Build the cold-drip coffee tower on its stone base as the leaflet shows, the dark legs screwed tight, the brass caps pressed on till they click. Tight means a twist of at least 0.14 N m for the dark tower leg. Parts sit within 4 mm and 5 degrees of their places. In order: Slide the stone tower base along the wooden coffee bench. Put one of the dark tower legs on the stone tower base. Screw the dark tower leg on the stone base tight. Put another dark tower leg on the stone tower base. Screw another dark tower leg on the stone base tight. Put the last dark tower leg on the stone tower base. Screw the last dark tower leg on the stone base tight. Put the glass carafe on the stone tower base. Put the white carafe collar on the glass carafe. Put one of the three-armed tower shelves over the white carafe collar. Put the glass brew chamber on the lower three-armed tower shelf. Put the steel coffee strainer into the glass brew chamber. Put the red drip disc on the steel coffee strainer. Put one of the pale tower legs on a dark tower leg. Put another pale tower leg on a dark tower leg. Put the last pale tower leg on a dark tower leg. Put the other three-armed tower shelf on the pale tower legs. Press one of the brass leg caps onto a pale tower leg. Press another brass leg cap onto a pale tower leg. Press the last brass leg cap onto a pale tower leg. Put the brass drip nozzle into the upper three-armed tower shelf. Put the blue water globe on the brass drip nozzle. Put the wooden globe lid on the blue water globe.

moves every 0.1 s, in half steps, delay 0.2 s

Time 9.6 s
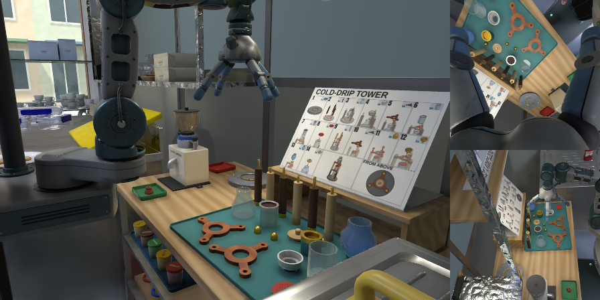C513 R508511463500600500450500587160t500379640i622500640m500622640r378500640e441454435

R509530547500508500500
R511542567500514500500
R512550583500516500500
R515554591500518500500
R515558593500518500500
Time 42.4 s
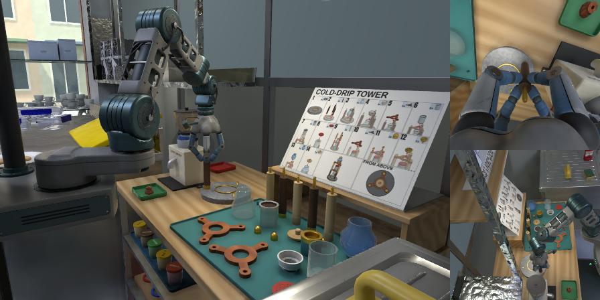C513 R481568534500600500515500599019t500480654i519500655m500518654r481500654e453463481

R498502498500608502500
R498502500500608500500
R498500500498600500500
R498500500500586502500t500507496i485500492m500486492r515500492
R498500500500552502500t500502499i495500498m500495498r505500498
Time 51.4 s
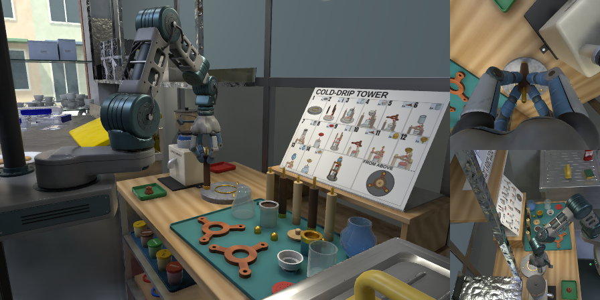C513 R481569534500600500590500544018t500481656i518500656m500518656r480500656e452462482

R500500498500554500500
R498500498500534500500
R498500498
hold
Ri478499488m499477487r524499486
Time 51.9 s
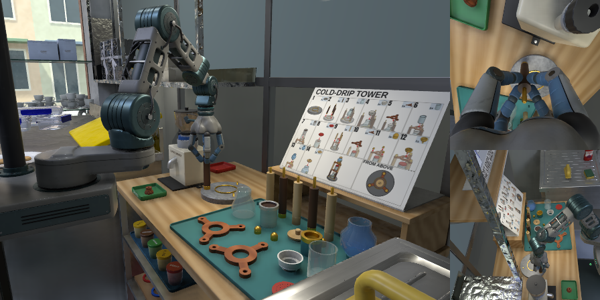C513 R481569534500600500599500510019t500481656i518500656m500518656r480500656e452461483

Rt500510495i483499491m499483491r519499490
Rt500504498i494500497m500494497r507500497
R498498498500496500500t500499500i501500500m500501500r499500500
R498496498500464500500t500497500i503500500m500503500r497500500
R500496500498430500500t500495500i504500500m500504500r495500500
R500498500498406500500t500489501i510500500m500510500r490500500e507508491
R500500500500394500500t500491501i510500501m500511500r491500501
R500500498500390502500t500494501m500508501
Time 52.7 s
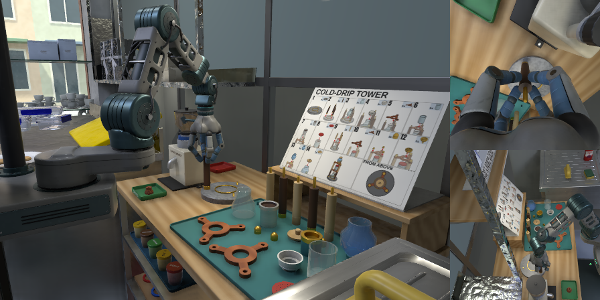C513 R481568534500600500585500552030t500475656i523500656m500524656r475500656e452462482

R500498502500390500500m500503501
R500500502500390500500
R500500500500390500500
R500500500500390500500
R500500500500390500500t500504500i496500500m500495500r504500500
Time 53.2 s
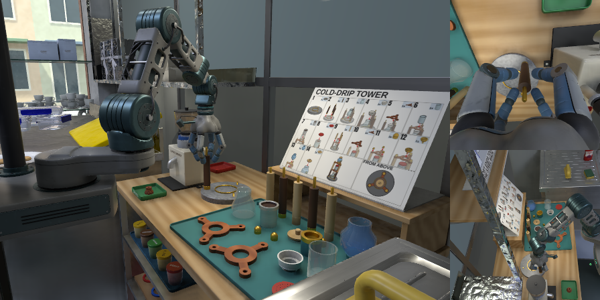C513 R481568534500600500500500600043t500469657i531500657m500532658r469500657e453463480

R500500500500388500500
R502500500500388500500t500504500m500495500r504500500
R500500500500390500500t500501500m500497499
R500500500500390500500t500506497i490500496m500489495r510500496
R500500500500390500500t500502499i496500499m500495498r504500499
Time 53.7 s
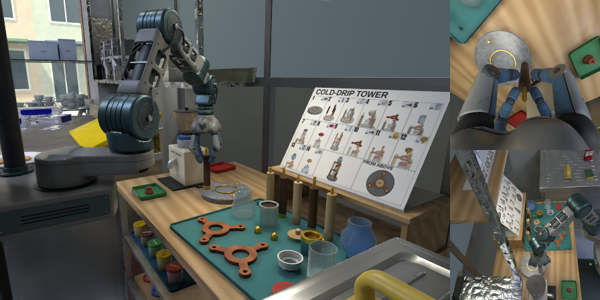C513 R481568534500600500420500560035t500473657i528500657m500527658r473500657e454464480

R500500500500392500500t500507498i490500496m500489496r510500496
R500498500500398500500t500506502i495500502m500503503r505500502
R500498500500412500500t500504502i498500502m500504502r501500502
R502502500502448500500t500501499i495500498m500495498r505500498
R500504500500488500500t500507494i484500490m500483491r516500490
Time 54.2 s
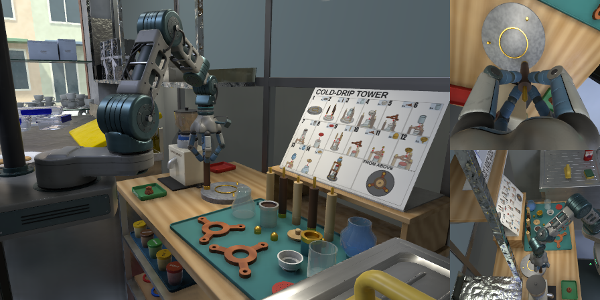C513 R481568534500600500406500467023t500479657i521500656m500521656r480500656e454465479

R498504500500534500500t500511492i478500486m500477487r522500486
R498502500500572500500t500508495i483500490m500484492r518500490e500504498
R500500500500596500500t500505497i486500492m500488494r513500492
R502500498500606500500t500508496i483500490m500487493r515500491
R502500500500610500500t500507497i485500492m500490495r514500493
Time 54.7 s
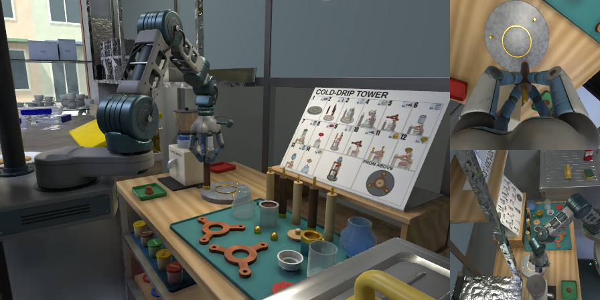C513 R481569534500600500401500486019t500479655i520500655m500518654r482500655e454465479

R502500500500612500500i486500493m500491496r513500493
R500500500500614500500t500508496i484499491m500488494r516499491
R502500498500614500500i484499491r516499491
R500500498500612500500t500510495i481499489m500485492r519499489
R500500498498612500500t500511494i480499488m500484491r520499488
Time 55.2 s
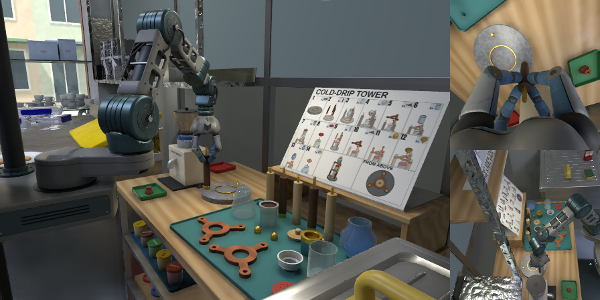C513 R481569534500600500437500577020t500480655i519500655m500518655r481500655e454464480

R500500498500612500500t500508496i484499491m500487493r517499490
R500500498500612500500t500510496i482499490m500486493r519499489
R500500498500612502500t500507497i484499492m500488494r517499491
R500500498500610502500t500509496i482498490m500485493r520498489e502500502
R500500500500602500500t500509495i481498489m500483491r521498488
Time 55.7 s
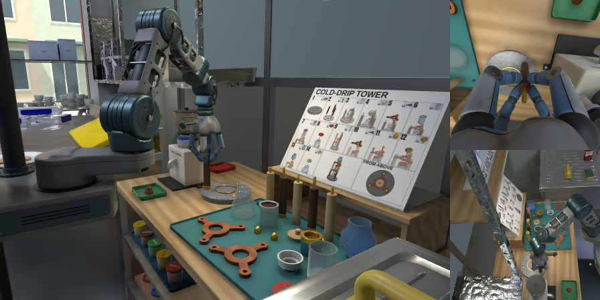C513 R481569534500600500543500590019t500480654i519500654m500519655r481500655e453462482

R498500498500592500500i480498488r521498487
R498500500500578500500i480498489r521498488
R498500500500564500500i480498489r521498488
R500500500500556500500i480498489r521498488
R500500500500552500500i480498488r521498487
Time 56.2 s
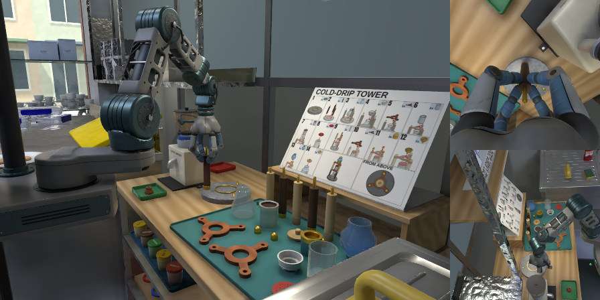C513 R481569534500600500592500539019t500481654i519500654m500519655r481500655e452462482

R498500500500534500500t500509496i480498488r521498487
Ri480498488r521498487
Ri480498488r521498487
Ri480498488r521498487
Rt500506497i485498491m500487493r516498491
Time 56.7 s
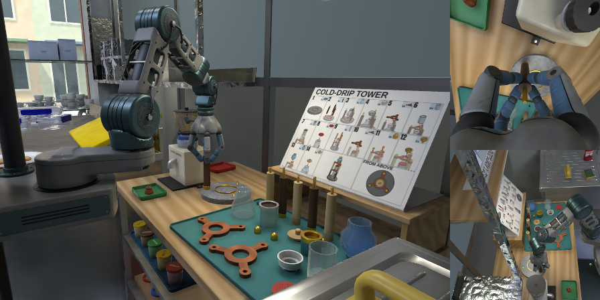C513 R481569534500600500599500510019t500481654i519500654m500519655r481500655e452462483

Rt500502499i495499497m500496498r506499497
R498496500500496500500t500499500i501500500m500501500r499500500
R500496500500464500500t500497500i503500500m500503500r497500500
R500496500500430500500t500495500i504500500m500504500r496500500
R500496500500406500500t500496500
R500498500500394500500t500499500
R500500500500390500500t500497502i505500501m500506501r495500501
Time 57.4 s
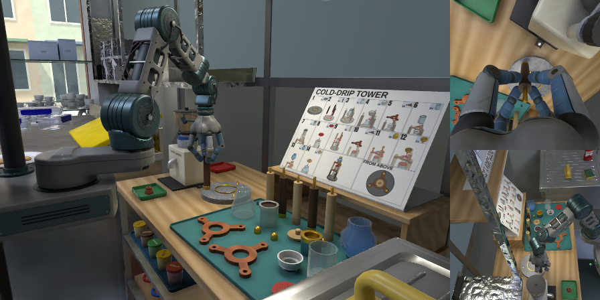C513 R481568534500600500585500552028t500476654i523500655m500523656r477500655e452462482

R500500498500390500500t500495502i506500502m500506501r494500502
R500500500500390500500t500494502i506500502m500506501r494500502
R500500500500390500500t500496502m500504501r495500502
R500500500498390500500t500497501i503500501
R502500500498390500500t500502501i497500501m500497501r503500501e505510493
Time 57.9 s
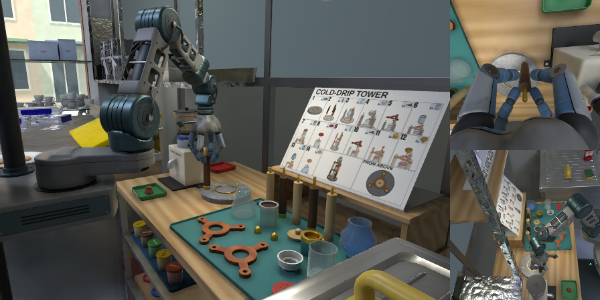C513 R481568534500600500500500600041t500470656i529500657m500530657r471500657e453463481

R500500500500390500500t500504501i497500501
R500500498500390500500i496500500m500496500r505500500
R500500500500390500500t500501499m500497499r503500499
R500500502500390500500t500507497i489500496m500489496r511500496
R500500500500390500500t500504499i496500499m500496499r504500499
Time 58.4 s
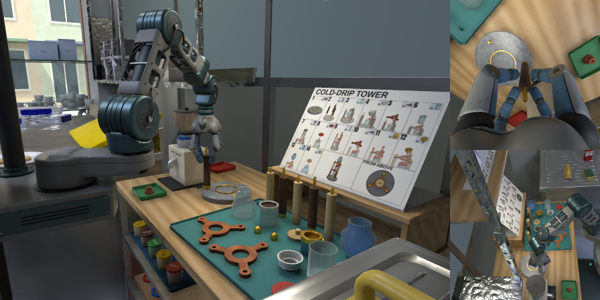C513 R481568533500600500420500560035t500473658i527500657m500527657r473500658e454464479

R500500500500390500500t500507498i492500497m500492497r509500497
R500500500500398500500t500506502i502500502m500499502r496500502
R500500500502412500500t500502502i504500502
R500500500502448500500t500499500i498500500m500499500r502500500
R498502500500488500500t500505495i487500494m500487493r514500494
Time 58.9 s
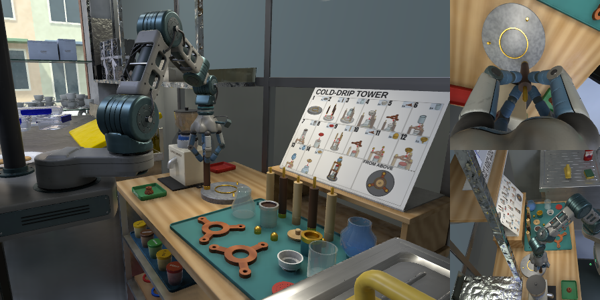C513 R481568534500600500405500468022t500480657i522500656m500521656r479500656e454465479

R500504500500534500500t500513491i477500487m500479487r524500487
R500504500500570500500t500514492i478500487m500479487r522500487
R500500500500596500500t500512494i479500488m500481489
R502500498500608500500r520500489
R500500498500612500500
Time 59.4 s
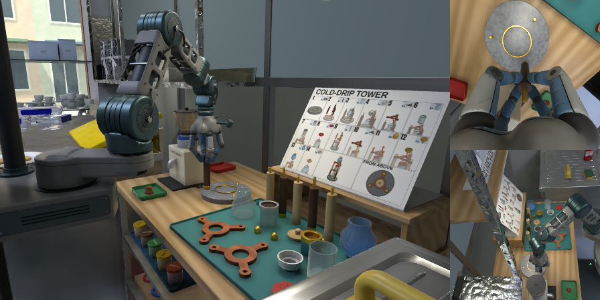C513 R481569534500600500401500486019t500480655i520500655m500518655r482500655e454465479

R500500498500612500500e502502502
R500500498500612500500
R500500498500612500500
R500502500500614502500
R500502498500614502500i480499489m500483491r521499488
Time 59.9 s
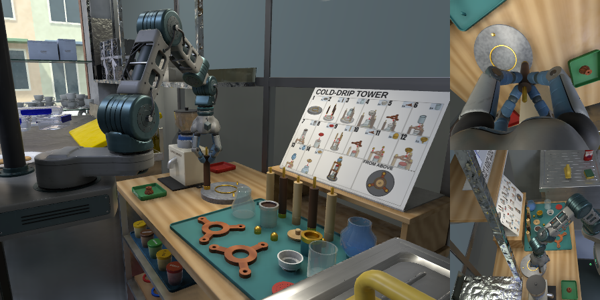C513 R481569534501600501436500577019t500480655i519500655m500518655r481500656e454464480

R500500498500612500500
R500500498498612500500
R500500498500612502500i480499489m500482490r522499487
R498500498500610502500
R498500498500604500500
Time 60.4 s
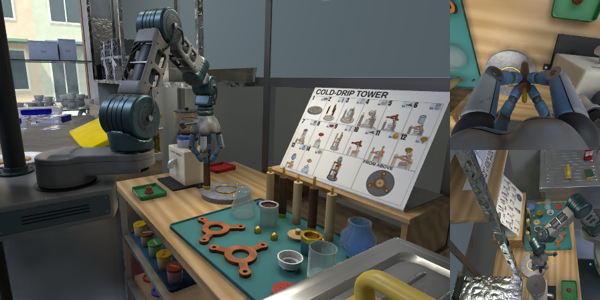C513 R481569534500600500533500594019t500480655i519500655m500518655r481500656e453463481

R498500500500594500500i479499488r522499487
R498500500500578500500i480499489r522499487
R498500500500564500500i479499488r522499487
R498500500500558500500t500511495i480499489r522499487
R498500500500552500500i480499489r522499487
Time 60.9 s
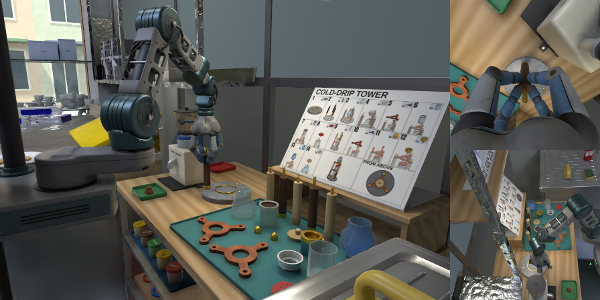C513 R481569534500600500594500534019t500481655i519500655m500519655r481500656e452462483

R498500500500534500500i479499488r522499486
Ri479499488r522499487
Ri479499488r522499487
Rt500510495i479499488r522499487
Rt500508496i484499491m500486492r517499490
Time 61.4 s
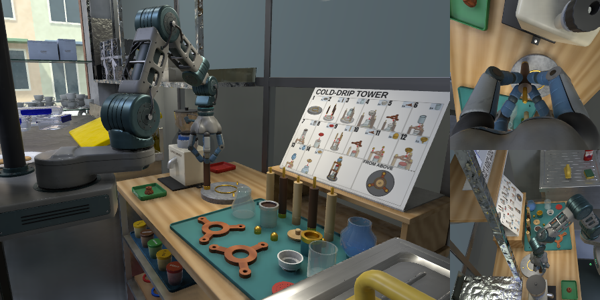C513 R481569533500600500600500510019t500481655i519500655m500519655r482500655e452461483

R498498500t500503499i494500497m500495498r506500497
R498496500500494500500t500499500i501500500m500501500r499500500
R500496500500464500500t500497500i503500500m500503500r497500500e505504491
R500496500500430500500t500495500i505500500m500504500r495500500
R500496500500406500500t500491501i509500501m500509501r490500501
R500500500500394500500
R500500502500390502500t500494501i506500501
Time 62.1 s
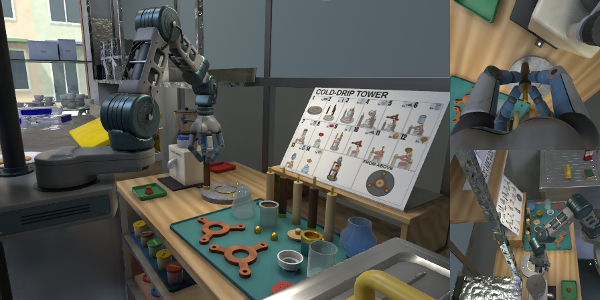C513 R481568533500600500590500543027t500477655i523500655m500523656r477500656e452462482

R502500500500390502500t500497501i503500501m500503501
R500500500500390500500t500498501i502500501m500502501
R500500500500390500500
R500500500500390500500m500501500
R500500500500390500500t500504500i495500500m500495500r504500500
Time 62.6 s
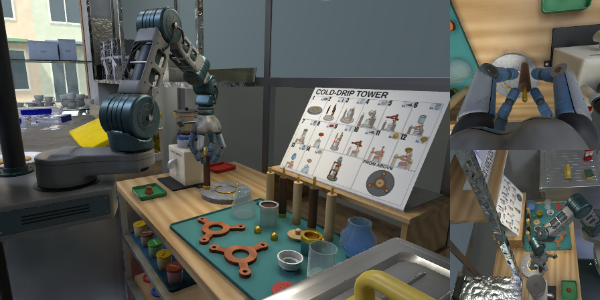C513 R481568534500600500500500600043t500469657i531500657m500531658r469500657e453463481

R500498500500388500500i495500500
R500498500500388500500t500504500i495500500m500495500
R500500500500390500500t500501500i498500499m500497499
R500502500500390500500t500507498i490500496m500489496r510500497
R500500500502390500500t500502499i496500498m500496498r503500499
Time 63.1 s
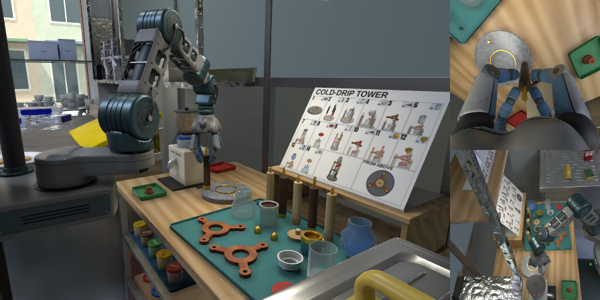C513 R481568534500600500420500560035t500473657i526500657m500526658r473500657e454464480

R500500498502392500500t500506497i490500496m500490496r509500496
R500500498500398500500t500507501i505500502m500500502r506500502e501508492
R500500500500412500500t500501500i498500500m500498500r503500500
R502500500500448500500t500506497i489500495m500489495r511500495
R500504500500488500500t500511492i478500488m500478486r520500487
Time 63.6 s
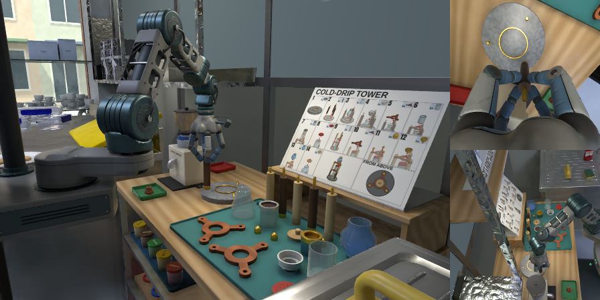C513 R481568534500600500406500467022t500479656i522500656m500520656r480500656e454465478

R500504500500534500500t500510494i483500491m500481489r518500489
R500502500500572500500t500506497i487500494m500485492r514500492
R500502500500596498500
R502502500500608498500t500509496i484500492m500484491r515500491
R502500500500610500500t500511495i482500490m500482490r518500490
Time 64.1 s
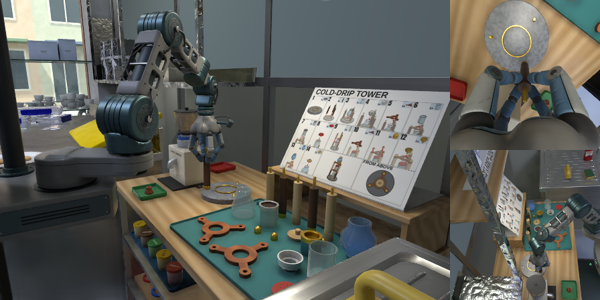C513 R481569534500600500401500486019t500479655i520500655m500518654r481500655e454465479

R502500498500612500500t500512494i480500489m500481489r518500489
R502500498500612500500r519500489
R502500498500612500500
R500500498500612500500
R500500496500614500500
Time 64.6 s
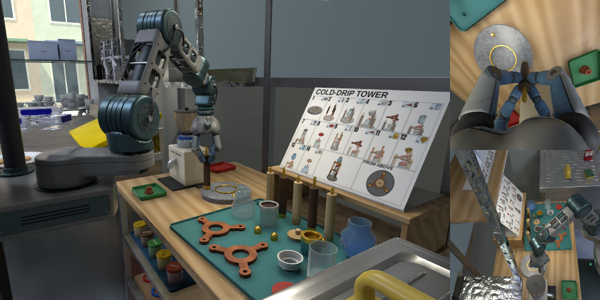C513 R481569534500600500436500577019t500479655i519500655m500517654r482500655e453464480

R500500498500614502500e502500500
R500502496500612502500
R500500496500612500500
R498500498498610500500
R498500498500604502500
